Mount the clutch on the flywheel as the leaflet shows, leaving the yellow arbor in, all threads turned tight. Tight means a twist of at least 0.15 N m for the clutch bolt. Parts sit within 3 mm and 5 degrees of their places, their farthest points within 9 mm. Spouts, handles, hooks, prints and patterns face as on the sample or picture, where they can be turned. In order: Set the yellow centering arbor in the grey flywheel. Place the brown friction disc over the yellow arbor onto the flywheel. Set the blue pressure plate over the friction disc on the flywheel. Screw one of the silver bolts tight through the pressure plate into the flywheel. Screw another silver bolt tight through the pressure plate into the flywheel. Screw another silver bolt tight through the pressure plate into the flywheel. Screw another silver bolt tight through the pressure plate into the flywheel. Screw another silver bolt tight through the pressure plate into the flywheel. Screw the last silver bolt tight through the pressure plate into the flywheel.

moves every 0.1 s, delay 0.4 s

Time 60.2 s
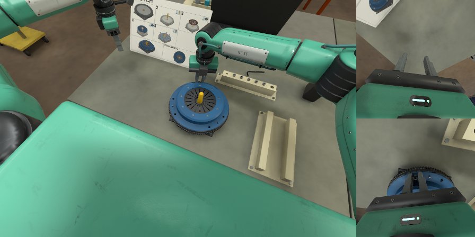C562 R524630369500600500600500494015e593558306 L436604397500600499533499406046e372549330

R504498490
R506499499
R504500508
R501500510
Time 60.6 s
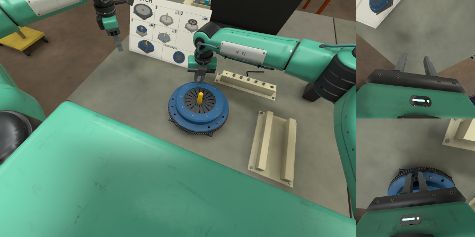C562 R522630366500600500600500494015e594557306 L436604397500600499533499406046e371549329

R496499505
R492499498
R492499492
R492498490
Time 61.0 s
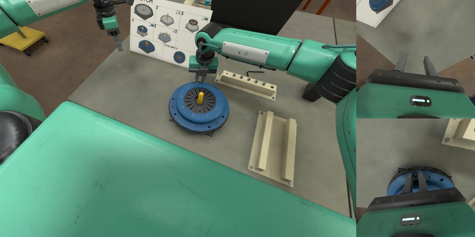C562 R524630368500600500600500494015e593558306 L436604397500600499533499406046e372549330

R493498492
hold
hold
hold
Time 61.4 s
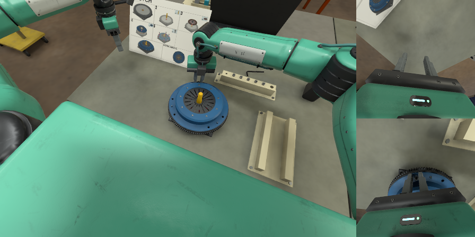C562 R522630367501600500600499493016e592557306 L436604397500600499533499406046e371549329

R498498498500492502500
R502498499500484502500
R502498500500482501500
R501498500500484501500
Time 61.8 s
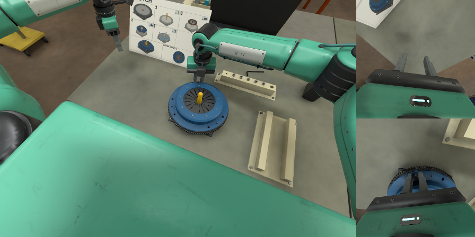C562 R522630366501600500600499493017e592557306 L436604397500600499533499406046e371549329

R500499499500491501500
hold
hold
R501499499500500500485
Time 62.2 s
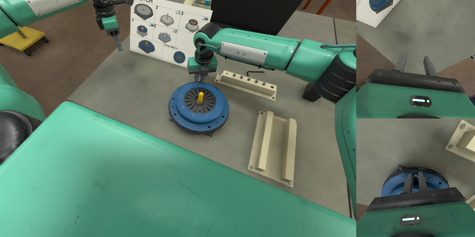C562 R523630367500600500598500517015e594557306 L436604397500600499533499406046e372549330

hold
hold
hold
R500499499500502500500
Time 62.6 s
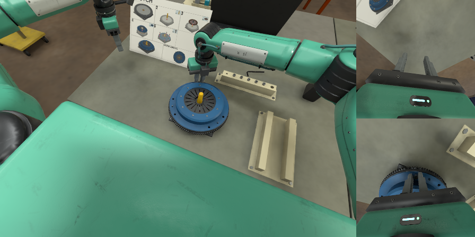C562 R523630367500600500598500520012e594558306 L436604397500600499533499406046e372549330

R500499499500510500500
R500499499500520500500
R500499499500526500500
R500499499500528500500
R500499499500527500500
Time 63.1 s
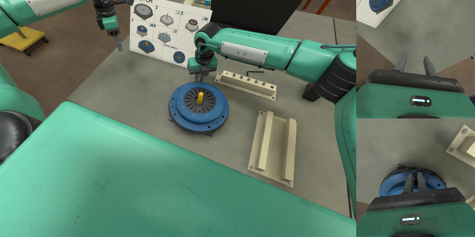C562 R523630367500600500599500517012e593558306 L436604397500600499533499406046e372549330

R500499499500523500500
R500499499500513500500
hold
R500499499500499500500
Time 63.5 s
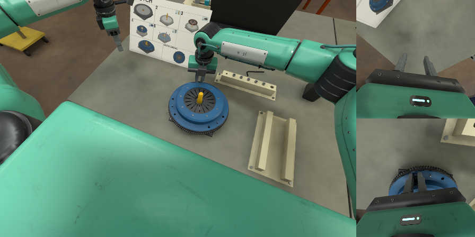C562 R523630367500600500597500478012e593558306 L436604397500600499533499406046e371549330

R500499499500496500500
hold
hold
hold
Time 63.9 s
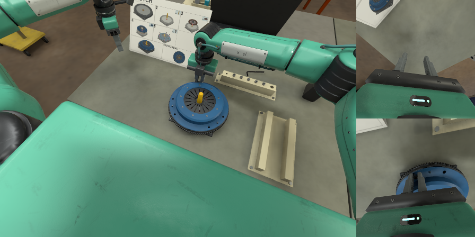C562 R523630367500600500592500462012e593558306 L436604397500600499533499406046e371549330

R500499499500501500500
R500499499500503500500
hold
hold
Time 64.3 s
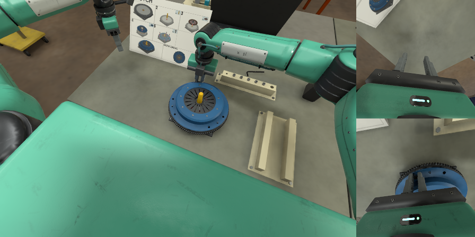C562 R523630367500600500594500465012e593558306 L436604397500600499533499406046e371549330

hold
R500499499500500500510
hold
R500499498500490500500
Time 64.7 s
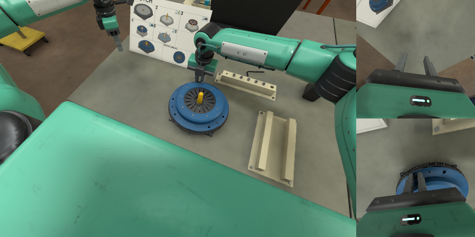C562 R523630367500600500592500462012e593558306 L436604397500600499533499406046e371549330

R500499497501472500500
R503499498501470500500
R507499498500484500493
R506499503
R502499511
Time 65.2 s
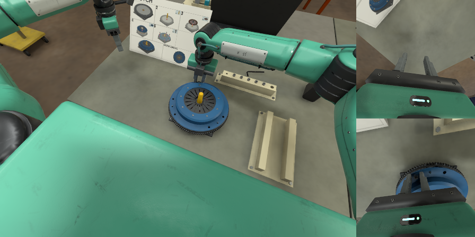C562 R523630367500600500596500473022e594558306 L436604397500600499533499406046e372549329

R502499514
R497499509
R492499496
R492499483
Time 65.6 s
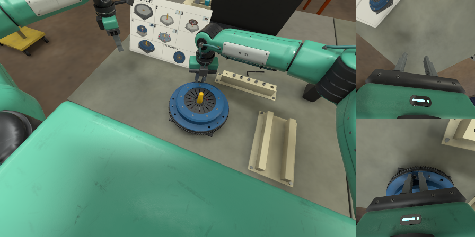C562 R524630368499600500600501495016e594558306 L436604397500600499533499406046e372549330

R500498481
R505498485
R509498500
R506499514
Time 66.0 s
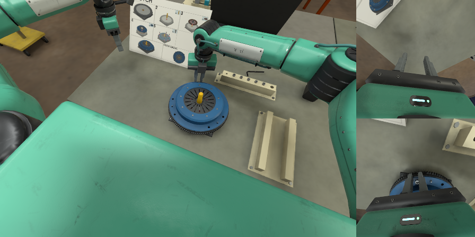C562 R522630370500600500600500494016e592558306 L436605397500600499533499406046e371549329

R502499518
R497499511
R492499496
R492499482
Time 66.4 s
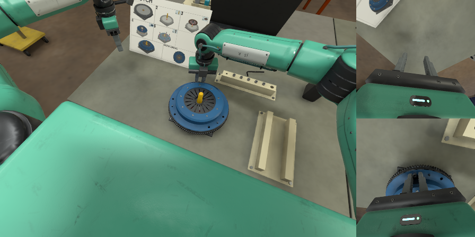C562 R524630367500600500600500495016e594558306 L436604397501600499533499406046e372549330

R500499481
R505499485
R509498499
R506499514
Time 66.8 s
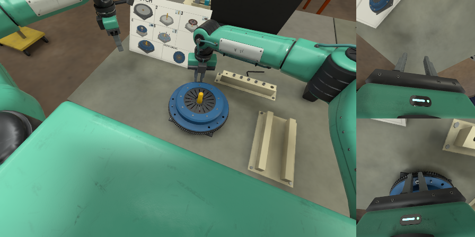C562 R522630370500600500600500494016e592558306 L436605397500600499533499406046e371549329

R502499518
R497500511
R493500498
R493498486
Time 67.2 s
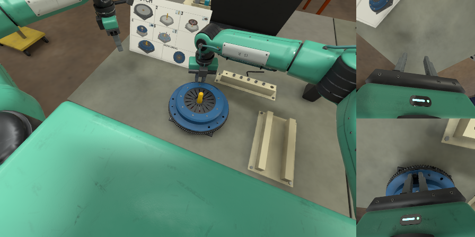C562 R524630367500600500600500495016e594558306 L436604397501600499533499406046e372549330

R500498484
R506498484
R509498487
R506498495
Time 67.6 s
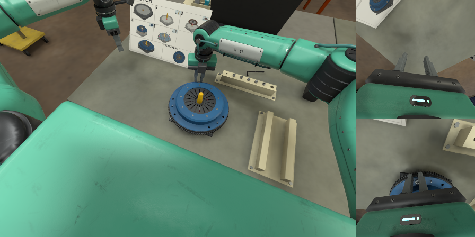C562 R522630370500600500600500494015e591558306 L436605397500600499533499406046e371549329

R502499502499496500500
R500500498499489500500
R499500495499485500500
R499500495500483499500
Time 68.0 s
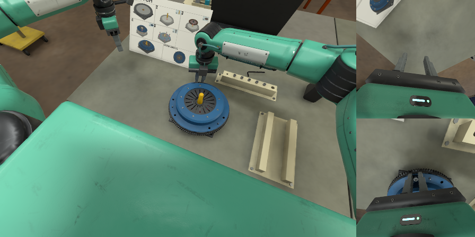C562 R524630367500600501600501495016e594558305 L436604396500600499533499406046e371549329

R500499497500487499500
R500498498500494500500
hold
hold
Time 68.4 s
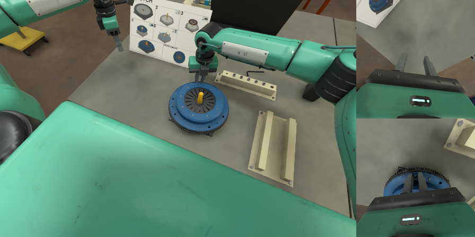C562 R523630367499600500599501511015e594558305 L436605397500600499533499406046e372549329

R501499499500500500485
hold
hold
hold
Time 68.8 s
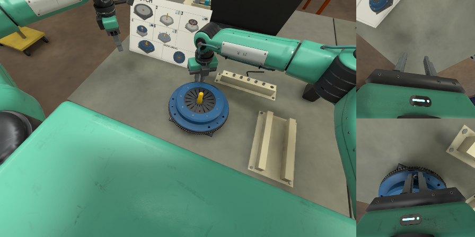C562 R523630367500600500598500520015e594558306 L436604397500600499533499406046e372549330

R500499499500506500500
R500499499500516500500
R500499499500525500500
R500499499500529500500
